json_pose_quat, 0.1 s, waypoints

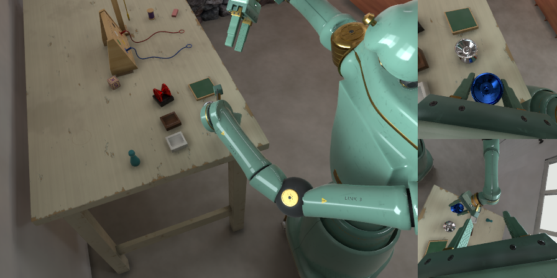R 408 -280 354, 42 58 -70, 44 54 72, 68. L 442 -258 66, -21 -54 -81, -93 37 -1, 55. Camera 575 435 926, -6 -59 -80, -98 18 -6
{"right": {"position": [0.408, -0.280, 0.354], "rotation": [0.114, 0.304, 0.870, 0.372], "gripper": 0.068}, "left": {"position": [0.442, -0.258, 0.066], "rotation": [0.250, 0.534, -0.789, 0.174], "gripper": 0.055}}

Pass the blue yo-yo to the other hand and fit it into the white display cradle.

{"right": {"rotation": [0.112, 0.304, 0.870, 0.370]}, "left": {"position": [0.443, -0.259, 0.115], "rotation": [0.299, 0.522, -0.777, 0.186], "gripper": 0.040}}
